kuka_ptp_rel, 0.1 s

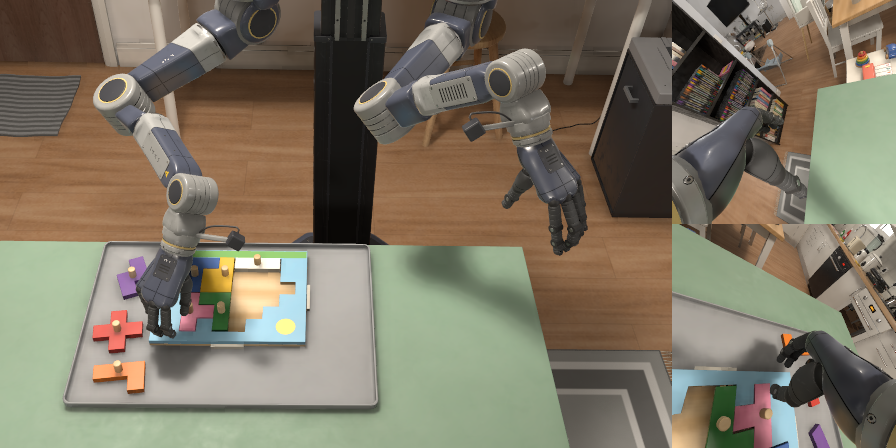R joints 52 67 -88 81 35 -70 62, 574 -320 866, 0 0 -100, 89 -46 0, 35, tips 15 22 125, 24 71 126, 6 71 125, -10 41 64, -22 39 58. L joints -29 83 49 79 -69 -92 -5, 573 271 1119, 0 0 -100, -82 -57 0, 96, tips 15 12 123, 21 -106 124, 4 -106 125, -13 -107 122, -28 -104 102. Torso joints 557. Base. Camera 1437 -70 1990, -70 2 -71, 1 100 3

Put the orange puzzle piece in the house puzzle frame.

R: PTP_REL {A1 -0.28, A2 1.02, A3 0.83, A4 -5.48, A5 4.97, A6 4.77, A7 -8.93}
R: SET_ring({ring_x 0.0, ring_y 0.0, ring_z 1.0})
L: PTP_REL {A1 -0.02, A2 -0.06, A3 0.02, A4 0.03, A5 0.03, A6 0.03, A7 0.01}
